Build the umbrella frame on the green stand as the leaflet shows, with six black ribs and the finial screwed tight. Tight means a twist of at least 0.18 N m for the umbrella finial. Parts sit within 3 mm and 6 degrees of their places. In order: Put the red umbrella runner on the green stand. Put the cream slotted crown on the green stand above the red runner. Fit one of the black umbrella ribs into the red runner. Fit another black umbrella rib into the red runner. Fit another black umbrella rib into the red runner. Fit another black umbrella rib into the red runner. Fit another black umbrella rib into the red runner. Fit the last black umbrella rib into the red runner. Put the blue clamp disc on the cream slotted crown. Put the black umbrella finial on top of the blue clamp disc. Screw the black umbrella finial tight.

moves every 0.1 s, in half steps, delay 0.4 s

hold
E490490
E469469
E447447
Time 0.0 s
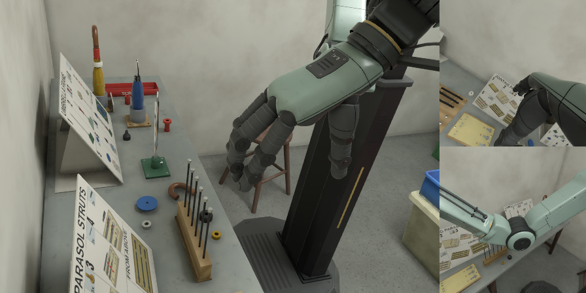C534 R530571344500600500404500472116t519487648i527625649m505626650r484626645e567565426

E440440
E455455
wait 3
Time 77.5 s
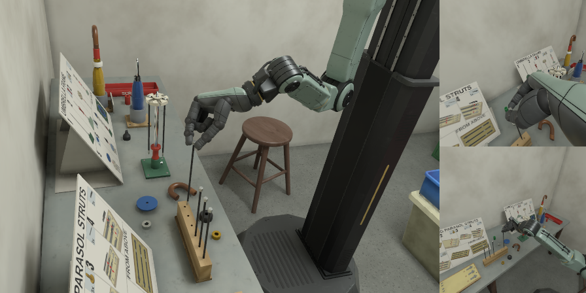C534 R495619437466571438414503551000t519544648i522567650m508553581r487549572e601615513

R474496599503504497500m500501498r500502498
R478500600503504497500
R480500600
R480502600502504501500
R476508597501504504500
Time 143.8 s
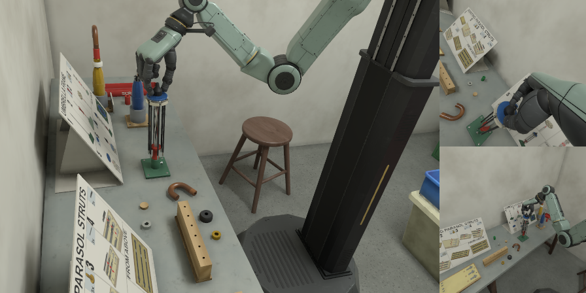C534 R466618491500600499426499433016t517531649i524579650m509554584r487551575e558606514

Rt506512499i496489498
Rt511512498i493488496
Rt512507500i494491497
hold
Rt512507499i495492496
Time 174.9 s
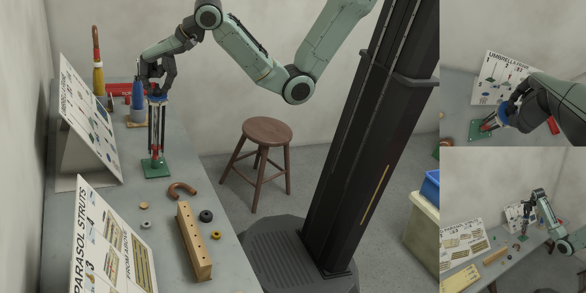C534 R466618491500600499403501524005t510539647i528573650m508552579r487550571e566609504

Rt521527491i501473489m500501499r500501499
Ri504474490m500501499
hold
R501500498i501472488
Ri505474490
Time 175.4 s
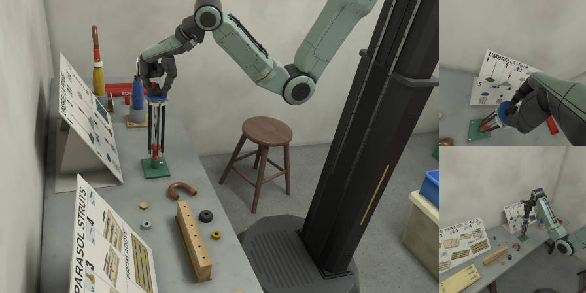C534 R466618491500600500403500524008t514537648i522575650m508553576r487551568e566609504

hold
R500500500500500500500i502472489
R500500500
hold
Rt516528490i504473490
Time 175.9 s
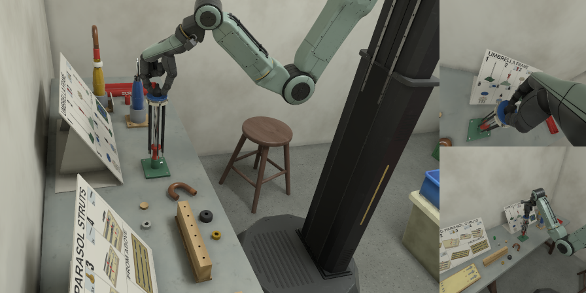C534 R466618491500600500403500524009t518537648i523575651m508554576r487552568e566609504

hold
R502500501500500500500
R500500500
hold
hold
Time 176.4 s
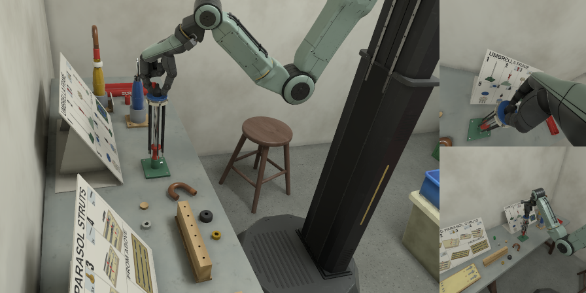C534 R466618491501600500403501523009t519537648i522575650m508554576r487552568e566609504

R501498498499496502500t510518495i502482494
R501498498499492502500t502504499i500496499
Rt500499500i500501500
R501498498499500502500
Rt501500500
R502494501t501500500i500500499
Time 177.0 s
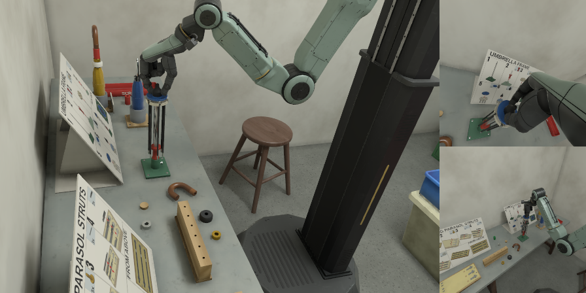C534 R466618491501600500402501519009t519537648i523576651m508554576r487552568e566609505

R502468501t501497500i500503500
R501442502498500499500t501493500i499506499m500499505r500498504
R501440513489502503500t501490500i498509499m500499507r500499506
R503454526479504507500t500489500i498510499m500500507r500499506
R506474537473506507500i498507500m500500507r500499507
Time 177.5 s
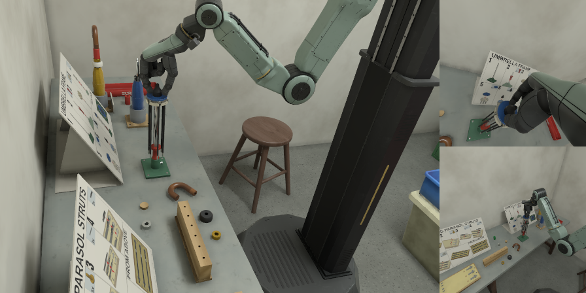C534 R466617491500600500402500518013t519535648i522579651m508554576r487552568e565609505

R509488542469506508500m500500506r500499506
R508496544466506509500m500499505r500499505
R510496545466506509500
R511496547466508509500m500500502
R511496547468508511500
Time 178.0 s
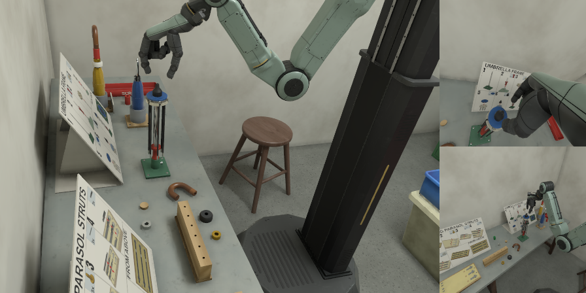C534 R467605496495598483402499522031t519522648i520590650m508553585r487549576e564609510

R511496549468508510500
R511496547468508510500
R511496547466508509500
R514498546466508509500
R513496543468506510500
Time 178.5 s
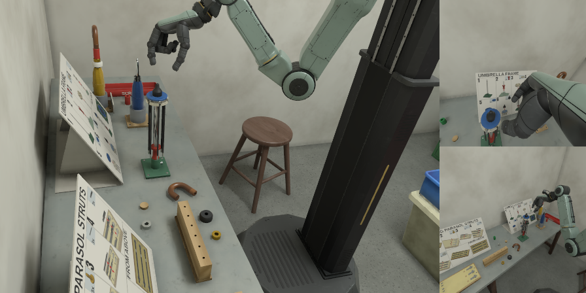C534 R470603508484587454404497528032t519521648i519591650m508553589r487549580e574612518

R511496541470506510500
R510496536475506507500
R509498527480506505500
R504500514489504503500
hold
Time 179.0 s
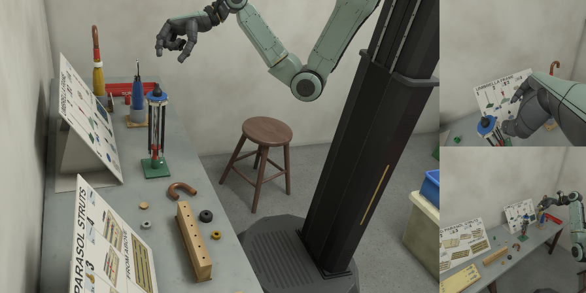C534 R472601519473567431406499535032t519521648i519591650m508553590r487549580e583613521

R500500500
hold
hold
hold
hold
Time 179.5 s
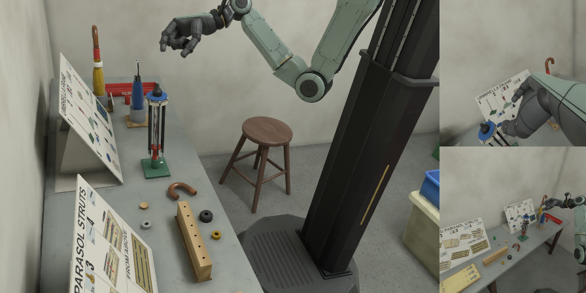C534 R474600524468557424408500538032t519521648i519591650m508553590r487549580e585614521

hold
hold
hold
hold
hold
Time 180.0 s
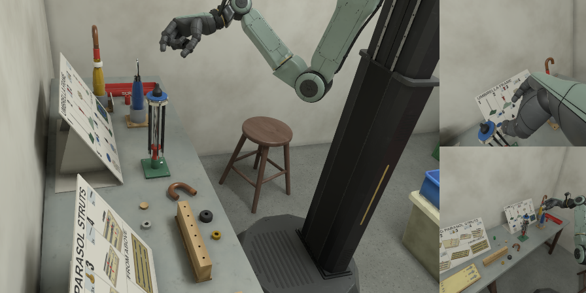C534 R474600524468557424408500539032t519521648i519591650m508553590r487549580e585614521

hold
hold
hold
hold
hold
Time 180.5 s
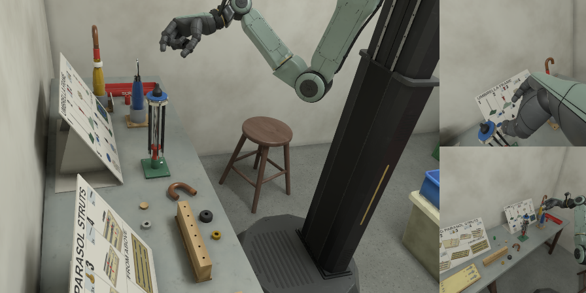C534 R474600524468557424408500539032t519521648i519591650m508553590r487549580e585614521

done
